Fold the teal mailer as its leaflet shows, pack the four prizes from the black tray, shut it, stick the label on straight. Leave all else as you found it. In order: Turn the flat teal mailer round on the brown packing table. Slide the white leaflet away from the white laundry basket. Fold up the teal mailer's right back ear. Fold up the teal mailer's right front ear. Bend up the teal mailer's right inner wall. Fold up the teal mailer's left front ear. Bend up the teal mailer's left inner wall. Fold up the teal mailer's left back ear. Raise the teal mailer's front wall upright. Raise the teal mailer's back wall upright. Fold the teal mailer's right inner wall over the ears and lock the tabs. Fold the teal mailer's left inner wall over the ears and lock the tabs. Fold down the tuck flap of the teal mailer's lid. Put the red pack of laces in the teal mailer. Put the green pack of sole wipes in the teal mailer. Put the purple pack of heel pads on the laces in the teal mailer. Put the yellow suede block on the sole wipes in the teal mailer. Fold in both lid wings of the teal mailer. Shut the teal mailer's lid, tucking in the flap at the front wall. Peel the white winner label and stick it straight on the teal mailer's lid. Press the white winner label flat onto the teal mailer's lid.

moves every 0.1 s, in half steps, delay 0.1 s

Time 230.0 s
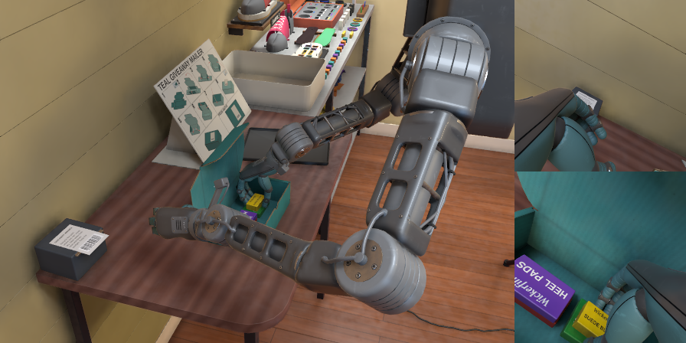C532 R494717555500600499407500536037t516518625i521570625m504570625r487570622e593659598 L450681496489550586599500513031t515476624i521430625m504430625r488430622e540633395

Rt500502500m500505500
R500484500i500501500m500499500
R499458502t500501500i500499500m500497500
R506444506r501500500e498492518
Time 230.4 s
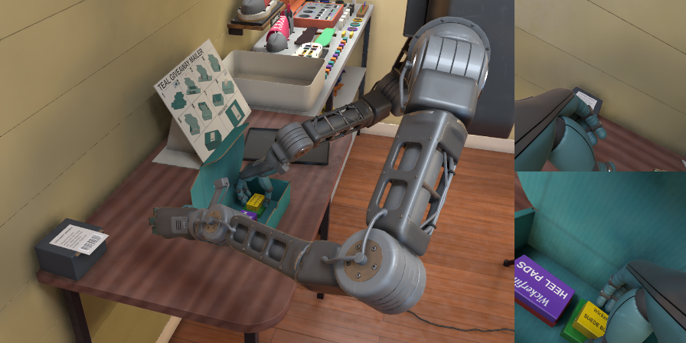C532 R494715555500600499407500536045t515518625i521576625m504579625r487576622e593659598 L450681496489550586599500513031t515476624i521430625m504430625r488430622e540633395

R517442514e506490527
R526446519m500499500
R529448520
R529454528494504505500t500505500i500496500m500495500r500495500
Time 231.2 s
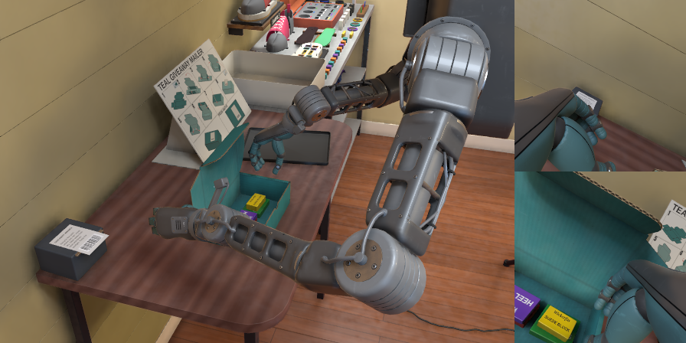C532 R503695566491599488409497542034t515522625i521571625m504571625r488571622e606654612 L450681496489550586599500513031t515476624i521430625m504430625r488430622e540633395

R524476556471516520500t500507499i500497500m500498500e573458548
R524478558471516520500t500502500i501500500m500499500
R522478557471514520500t500506499i500497500m500498500
R512478556473514519500t500498500i500501500m500501500
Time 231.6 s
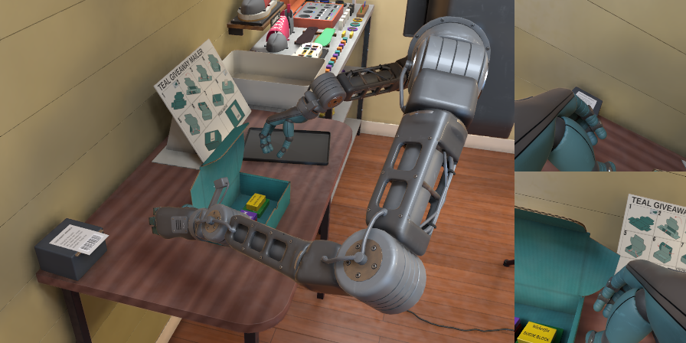C532 R508690578474592469415494553026t515528624i521568625m504568625r488569622e623645622 L450680496489550586599500513031t515476624i521430625m504430625r488430622e540633395

R495478555473514519500i500499500m500500501
R476482549471516520500m500500501 L500500506t500498500i500501500m500501500r500502500
R461488542471516520500m500499500 L505500518t500489498i500506499m500504499
R451492531471514520500 L509500526500502500500t500496500i500502500m500502500
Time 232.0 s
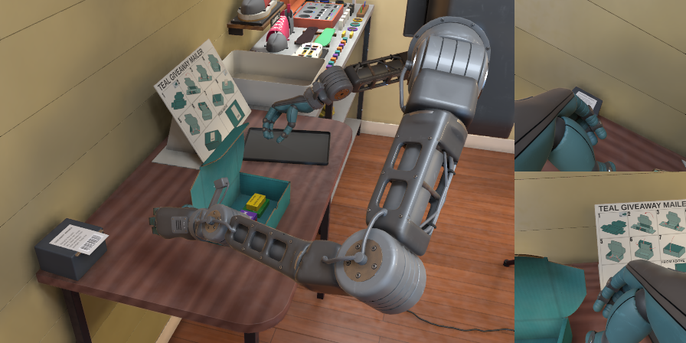C532 R507684589457578455423494563027t515527624i521568625m504568626r488569622e632639625 L450681497489550586599500513031t515476624i521430625m504430625r488430622e540634395

R445494522471514520500 L508500528t501487497i500507499m500504499
R443496520473516519500 L506498527t500505502i500499501m500500501
R444498518473516519500e474538462 L508500528
R456498513478512516500 L506500521t499508502
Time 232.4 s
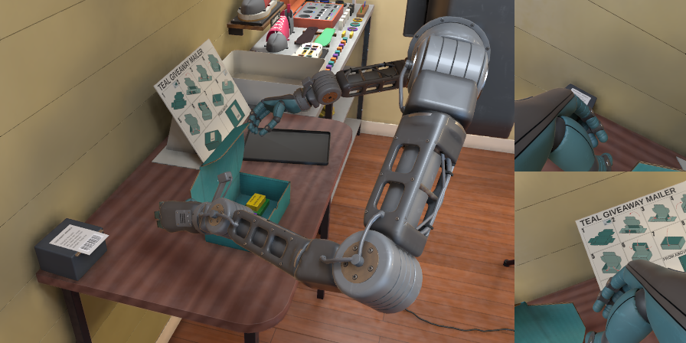C532 R495682594441560445431498572026t515526624i521567625m504568625r488569622e629645619 L452681502489550586599500512016t516466623i521436625m504434625r488432622e540637398

R479498508489506507500 L503500509m500499500
Li500499500
L500500500
hold
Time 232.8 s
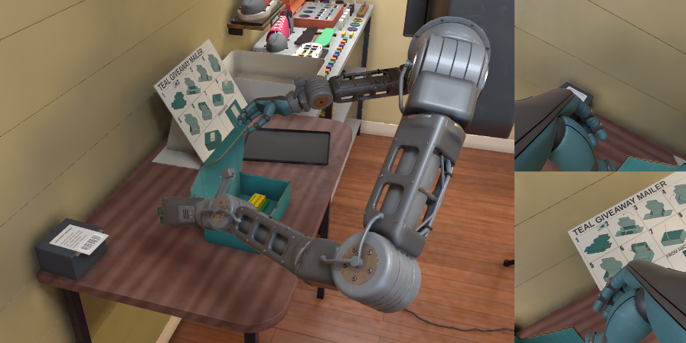C532 R489682596435550443435500576026t515526624i521567625m504568625r488569622e626649616 L453681505489550586599500512027t515474625i521432626m504432626r488432622e540638399

R497500489t500501500m500499500r500496500 L503500509t500496499i500502499m500501499r500503500
R490500472t500508498i500496499m500497499 L512500529t501490498i500506499m500503499
R486500458t500502500i500499500m500499500 L518500543t500496499i500502500m500501500
R485500455t501509498i499495499m500497499 L520500548t501491498i500505499m500503500
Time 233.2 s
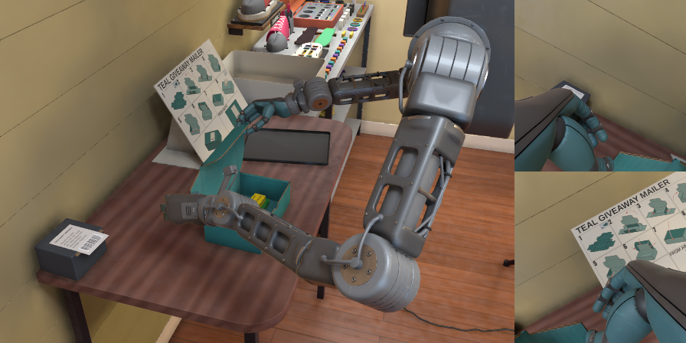C532 R487682592435550443435501576021t515530623i521566625m504566625r488566622e625651613 L455681509489550586599500512018t516468623i521436625m504434625r488434622e541640401

R488500465t500499500i500501500m500499500e487514481 L516500536t499504501i500499500m500501500
R495500484t501508498i500495499m500497499e490496512 L507500517t500498500i500502500
R499500497t499498501i500501500m500501500e492484531 Lt499506501i500498501
Rt500506499i500496500m500498500e490478537
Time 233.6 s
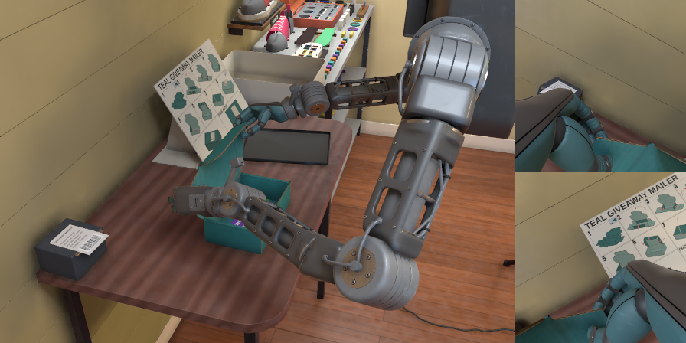C532 R485681586434550443435500576016t516533622i521564624m504564625r488565622e623653610 L458681515489550586599500512017t515467624i521437625m504435625r488435622e542644406

Rt499498502i500499501m500497501r500495500e490480532 Lt500498501i500504501m500504501r500505500
Lt500497500i500505500
R500500500497500501500t499499502i500498501m500496501r500494500 L500500500498500499500t500496500i500506499m500505500r500505500
Rt500502501i500497501m500495500r500494500 Lt500496500i500507499m500506499r500505500
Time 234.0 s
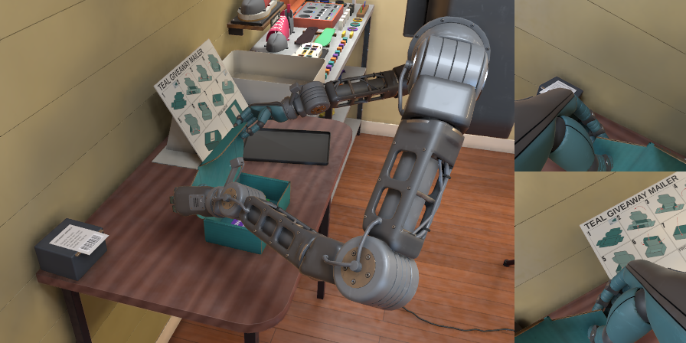C532 R485681587434550443435500576013t515534624i521562625m504561625r488561622e621650616 L458681515490550586599500512013t515467624i521440626m504438626r488439622e542644405

Rt500504500i500496500m500495500r500494500 Li500505500m500506500r500505500
Rt500505500i500494500m500494500r500499500 Lt500496500i500504500m500505500r500503500
R501500498t500501500i500494500m500495500r500501499 Lt500501500i500504500m500505500r500500499
Ri500494500m500495500 L500500500502500501500t500499500r500502499
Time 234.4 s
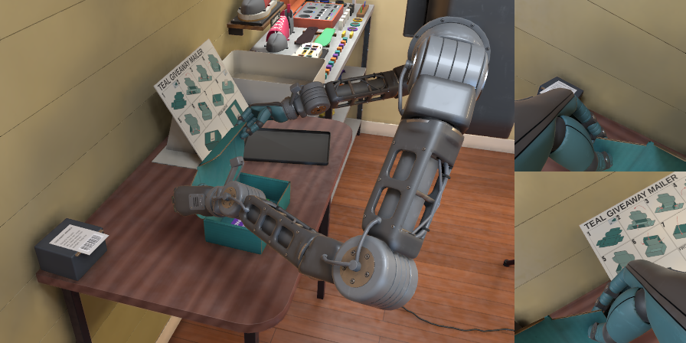C532 R485681587434549443435501576005t515536625i521556626m504555626r488557622e621650616 L458681515490551585599500512004t515464625i521446625m504445625r488442622e541644405

R503500497503502499500t500505499i500498499m500498499r500498499 L504500501502498501500t501490497i500504498m500502499
R508500494503514499500t501514495i499495497m500496497r500499500 L511500499500486500500t502480493i499507496m500503497r500502499e532522512
R514500490500524500500t502522491i499491495m500495496r500498499 L519500500500476500500t503476490i499510495m500505497r500503499
R519500485498532499500t503523490i499489495m501492496r500497499e531544403 L526500498500468500500t503479491
